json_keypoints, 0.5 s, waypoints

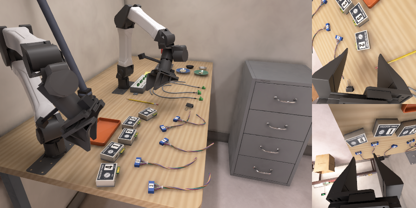R 230 -349 114, 56 15 -82, -17 98 7, 45. L 287 77 113, -8 -58 -81, -66 64 -39, 75. Camera 526 -765 478, -22 86 -45, 97 25 1
{"right": {"points": [163.3, -366.9, 211.7, 235.6, -380.7, 111.5, 224.7, -316.8, 115.9]}, "left": {"points": [296.4, 145.6, 210.5, 255.8, 107.1, 94.2, 318.3, 46.0, 131.4]}}

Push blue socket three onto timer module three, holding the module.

{"right": {"points": [248.3, -363.4, 191.3, 277.1, -388.6, 73.0, 260.2, -325.8, 73.4]}}
